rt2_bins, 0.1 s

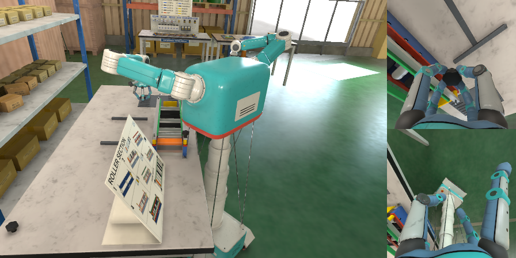R 273 -423 1067, 1 1 -100, -99 12 -1, 32, tips 0 -23 123, 92 0 112, 0 23 123, -94 0 111. L 460 175 1017, 0 0 -100, 58 82 0, 26, tips 0 21 122, 19 0 123, 0 -19 122, -21 0 122. Base. Camera -653 960 1586, 58 -65 -49, -72 -69 6

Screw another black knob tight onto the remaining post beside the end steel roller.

0 128 128 128 128 128 128 190 128 128 128 128 128 128 128 128 128 128 128 128 133 110 130 128 127 143 231 128 128 128 128 128 128 128 128 128 128 128 128 128 128 128
